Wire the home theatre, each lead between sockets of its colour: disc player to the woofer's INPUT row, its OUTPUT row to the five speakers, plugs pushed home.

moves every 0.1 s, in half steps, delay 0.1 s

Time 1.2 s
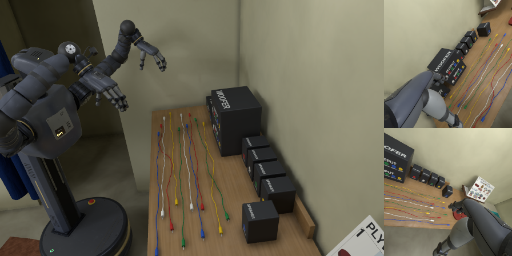C532 R418614486500600500595500468096t515488623i521606624m504606625r487607622l472604602e346599438 L442622596500600500405500532096t515512623i521394624m504394625r487393622l472396602e387622660

hold
R500496500 L500496500
R500486500e500486500 L500486500e500486500
R500472500e500472500 L500472500e500472500
R498460500e500462500 L498460500e500462500
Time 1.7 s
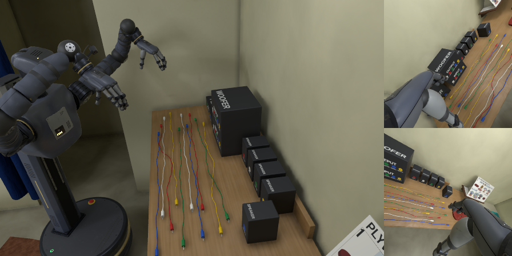C532 R419612486500600500595500468096t515488623i521606624m504606625r487607622l472604602e346598438 L442619596500600500405500532096t515512623i521394624m504394625r487393622l472396602e387621659

R498452500e500458502 L498452500e502456498
R500448500e500454504 L500448500e502452496
R500454500e500456502 L500454500e500456498
R500460500e500460500 L500460500e500460500
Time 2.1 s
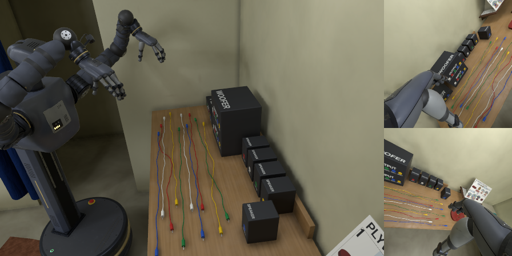C532 R418601486500600500595500468096t515488623i521606624m504606625r487607622l472604602e346589439 L442609596500600500405500532096t515512623i521394624m504394625r487393622l472396602e388611659

R500464500e500462498 L500462500e500462502
R500460500e500460500 L500458500e500458500
R500460500e500460500 L500460500e500460500
R498460500e500460500 L498462498e500462500
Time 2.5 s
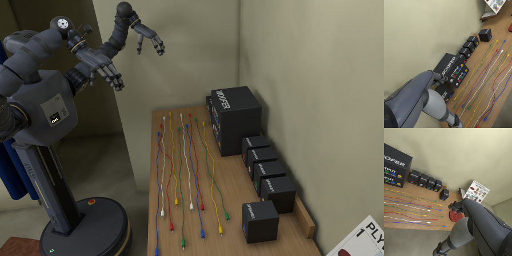C532 R419593486500600500595500468096t515488623i521606624m504606625r487607622l472604602e346580439 L442600596500600500405500532096t515512623i521394624m504394625r487393622l472396602e387602659

R498460500e500460500 L498460500e500460500
R500462500e500460498 L500460500e500460500
R500458500e500458500 L500458500e500458500
R500460500e500458500 L500460500e500460500
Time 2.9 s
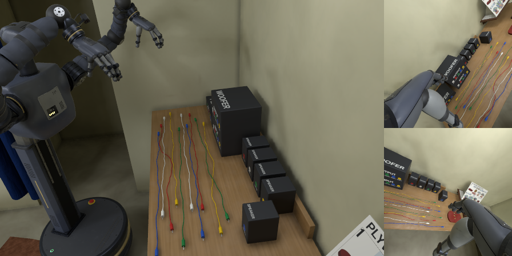C532 R418584486500600500595500468096t515488623i521606624m504606625r487607622l472604602e346571439 L442592596500600500405500532096t515512623i521394624m504394625r487393622l472396602e388594659

R500464500e500462498 L500464500e498462502
R500474500e501468494 L500476500e497468506
Re500482496 L500488500
hold
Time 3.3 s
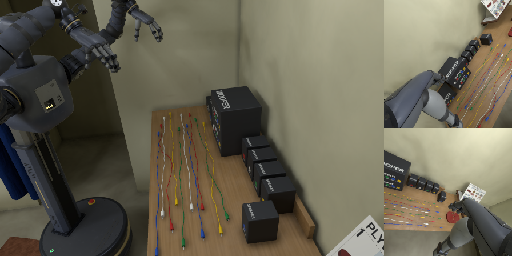C532 R418577486500600500595500468096t515488623i521606624m504606625r487607622l472604602e346563438 L442585596500600500405500532096t515512623i521394624m504394625r487393622l472396602e387586659

hold
hold
hold
R498498500
B503500493
